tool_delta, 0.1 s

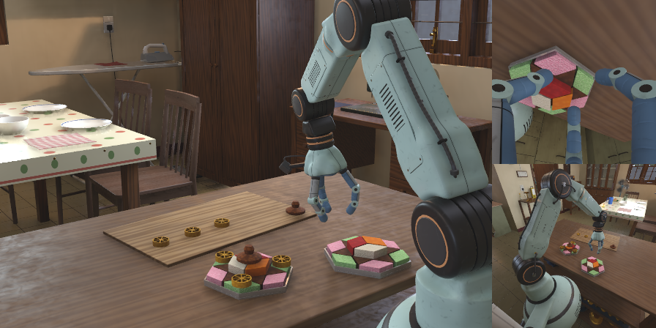R 192 456 1319, 20 98 -4, 69 -11 71, 56, tips 0 -36 147, 32 18 147, -31 18 147. Base. Camera 551, 0 25 97, 100 1 0

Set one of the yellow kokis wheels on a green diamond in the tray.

R558486489502514490501t500500500i500500500m500500500 B500500500
